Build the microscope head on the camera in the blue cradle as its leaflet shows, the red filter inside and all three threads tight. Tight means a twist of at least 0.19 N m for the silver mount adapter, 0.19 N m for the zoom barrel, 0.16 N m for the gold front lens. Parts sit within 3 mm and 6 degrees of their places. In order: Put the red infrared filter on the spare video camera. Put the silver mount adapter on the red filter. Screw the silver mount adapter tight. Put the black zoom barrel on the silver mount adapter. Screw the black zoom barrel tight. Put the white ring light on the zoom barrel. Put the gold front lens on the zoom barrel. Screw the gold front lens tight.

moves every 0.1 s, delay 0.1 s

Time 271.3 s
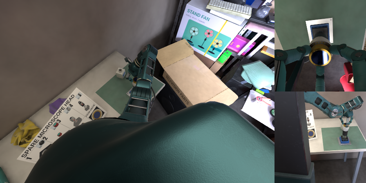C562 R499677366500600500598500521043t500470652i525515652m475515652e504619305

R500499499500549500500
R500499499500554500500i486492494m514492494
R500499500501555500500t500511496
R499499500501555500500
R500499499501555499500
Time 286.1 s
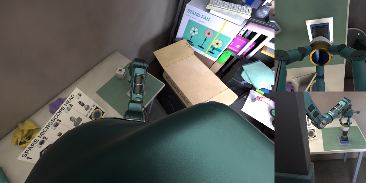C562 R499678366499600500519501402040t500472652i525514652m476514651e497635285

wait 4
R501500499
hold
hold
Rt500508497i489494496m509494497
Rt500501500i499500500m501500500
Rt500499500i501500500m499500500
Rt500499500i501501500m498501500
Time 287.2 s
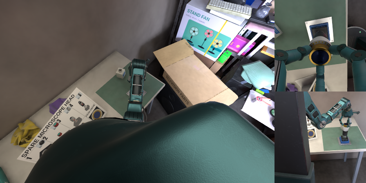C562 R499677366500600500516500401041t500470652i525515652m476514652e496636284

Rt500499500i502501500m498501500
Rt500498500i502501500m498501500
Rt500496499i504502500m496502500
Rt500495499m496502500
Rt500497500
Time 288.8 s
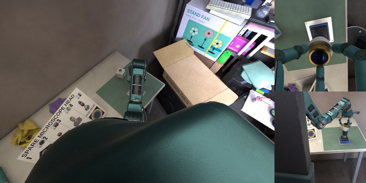C562 R499678366500600500514500401055t500464652i531518653m469518653e496636284

hold
R500489500t500495500i505503500m495503500
R500478499501498500500t500489500i510506500m490506500
R499477492508492499500t500484500i514508500m486508500
R499481484515486498500t500486500i512507500m488507500
R499481476518483497500t500492500
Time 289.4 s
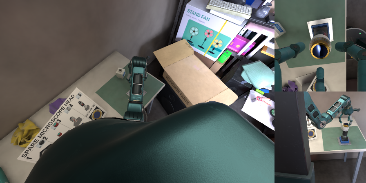C562 R499671365500600505520505402075t500454652i539523653m461523653e496636282

R499480471517481495500
R498479467512478494500
R498479464507477493500
R499482467509478492500
R499487471513481492500
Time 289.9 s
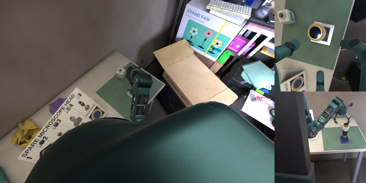C562 R498659350502595532555526420091t500446652i547527653m454527653e496644263

R498490476515485492500
R498493481515488493500
R499497488511491495500
R500499494507494496500
hold
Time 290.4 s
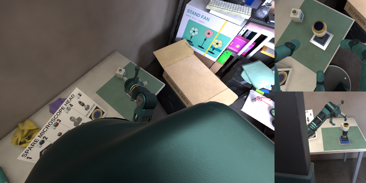C562 R498654339503584554576533444091t500446652i547527653m453527653e493646244

R500500501500499499500
hold
hold
R500500499
hold
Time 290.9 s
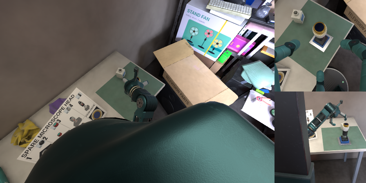C562 R498654338503582557580533449091t500446652i547527653m453527653e492646242

hold
hold
hold
hold
hold
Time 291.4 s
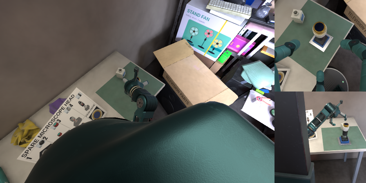C562 R498654338503582557579533449091t500446652i547527653m453527653e492646242

hold
hold
hold
hold
hold
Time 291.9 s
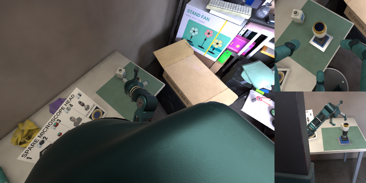C562 R498654338503582557579533449091t500446652i547527653m453527653e492646242

hold
hold
hold
hold
hold
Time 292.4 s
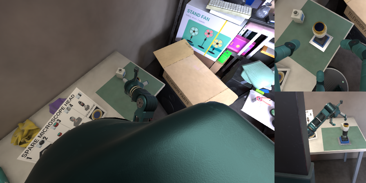C562 R498654338503582557579533449091t500446652i547527653m453527653e492646242

done
